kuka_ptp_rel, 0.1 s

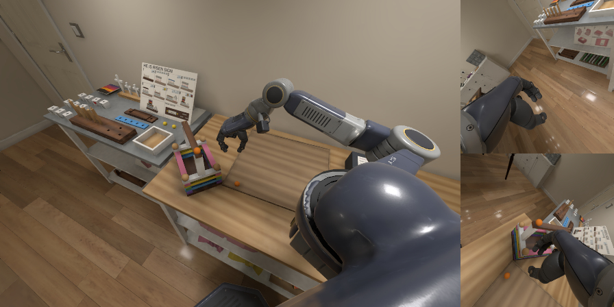R joints 81 85 -78 104 102 -68 -24, 444 -292 239, 0 0 -100, 72 70 0, 32, tips 15 24 124, 24 71 126, 6 71 125, -10 40 66, -21 39 60. L joints 87 55 -50 118 57 -101 12, 386 410 251, 0 0 -100, -99 -17 0, 32, tips 15 -23 124, 23 -70 125, 7 -70 125, -10 -40 66, -22 -39 59. Torso joints 613. Base. Head -34 46. Camera 98 -46 655, 57 -39 -72, -56 -83 0

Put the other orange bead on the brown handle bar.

R: PTP_REL {A1 1.15, A2 -3.05, A3 -3.14, A4 -0.25, A5 -2.24, A6 1.93, A7 -2.71}
R: GRIP(32.4)
L: PTP_REL {A1 0.06, A2 -0.06, A3 -0.02, A4 0.05, A5 -0.02, A6 0.01, A7 -0.03}
L: GRIP(32.2)
